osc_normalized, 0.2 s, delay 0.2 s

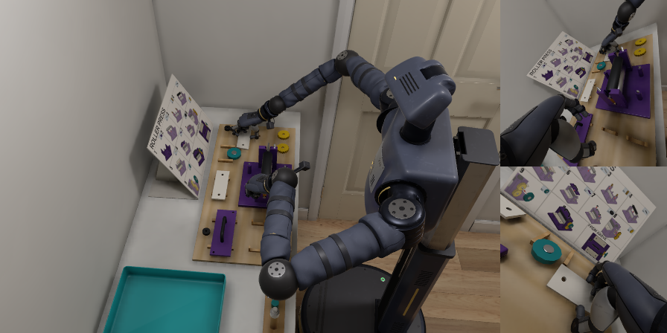R 605 -418 815, 15 2 -99, 98 10 16, 28, tips 16 17 107, 16 77 107, 6 43 70, -10 40 62, -22 40 56. L 446 25 987, 1 0 -100, -78 62 -1, 46, tips 15 -16 124, 24 -77 125, 6 -77 125, -10 -40 66, -21 -40 59. Base. Camera 293 947 2147, 14 -67 -73, -98 -20 0

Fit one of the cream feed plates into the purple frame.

[0.000, 0.001, 0.050, 0.000, 0.000, 0.000, 0.74, 0.000, 0.000, 0.000, 0.000, 0.000, 0.000, 0.000, 0.006, -0.006, 0.000, 0.000, 0.000, 0.004, 0.000, -0.006, 0.000, 0.000, 0.000, 0.000, 0.000, 0.000, 0.04, 0.000, 0.000, 0.000, 0.000, 0.000, 0.000, 0.000, 0.000, 0.000, 0.000, 0.000, 0.000, 0.000, 0.000, 0.000, 0.000, 0.000, 0.000]
